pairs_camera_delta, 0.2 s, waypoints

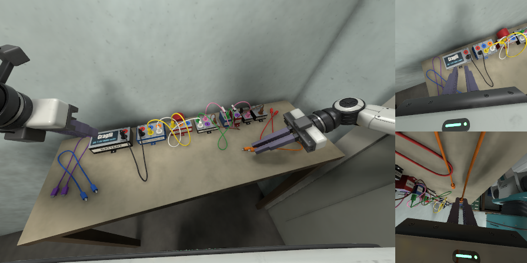R 198 54 478, -86 43 29, 16 75 -64, 11. L -303 3 396, -2 22 98, 100 -3 3, 21. Base. Head -2 50. Camera 1338, 0 -65 -76

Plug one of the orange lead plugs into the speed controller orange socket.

R: position x=-4 y=-24 z=-31 rotation rx=+3.2 ry=+14.7 rz=-12.5 grip=-11 | L: position x=+1 y=+0 z=+0
